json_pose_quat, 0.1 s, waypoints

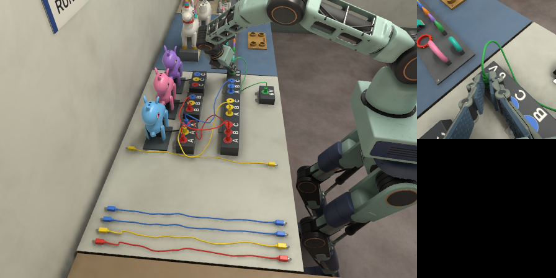R 535 -325 71, -26 -62 -74, -92 39 0, 11. Base. Camera 419 800 749, 13 -70 -70, -98 -19 1
{"arm": {"position": [0.535, -0.325, 0.071], "rotation": [0.297, 0.518, -0.777, 0.198], "gripper": 0.011}, "base": [0.000, 0.000, 0.000]}

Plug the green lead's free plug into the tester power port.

{"arm": {"position": [0.534, -0.325, 0.049], "rotation": [0.293, 0.520, -0.779, 0.191], "gripper": 0.000}}
